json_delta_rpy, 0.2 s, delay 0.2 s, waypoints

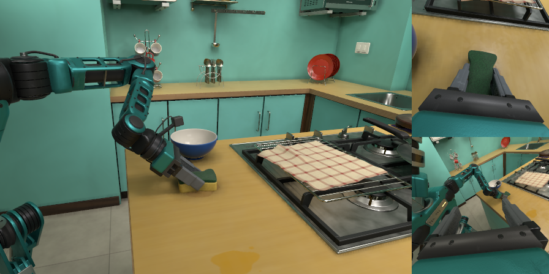R 379 -75 1280, -29 90 -32, 96 28 -8, 94. L 427 381 923, 62 45 -65, 59 -80 1, 48. Camera 742 -168 1272, -44 83 -35, 88 47 2

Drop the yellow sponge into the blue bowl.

{"right": {"position": {"x": 0.4, "y": -0.1, "z": -0.2}}, "left": {"position": {"x": -2.3, "y": -17.7, "z": 47.4}, "rotation": {"roll": -0.5, "pitch": 0.9, "yaw": 5.7}, "grip": 0.49}}
